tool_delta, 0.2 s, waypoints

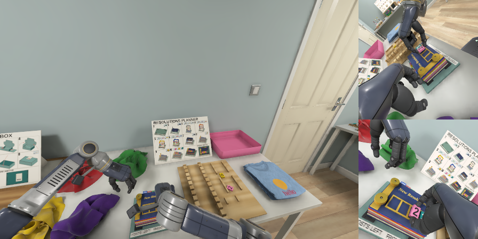R -84 529 315, -14 98 10, -20 -13 97, 14, tips 15 27 124, 15 67 125, 6 44 64, -10 42 58, -22 41 52. L -250 512 365, 0 100 0, -100 0 -3, 34, tips 15 -22 124, 23 -71 126, 6 -71 125, -10 -40 66, -22 -39 59. Base. Head -12 24. Camera 618, 0 41 91, 100 0 0

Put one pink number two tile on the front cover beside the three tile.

R500499502500501500486t501508498i501492498m500500500r499500501l500500500 L500500500500500500501t500500500m500500500r500500500l500500500 B500500500 E500500
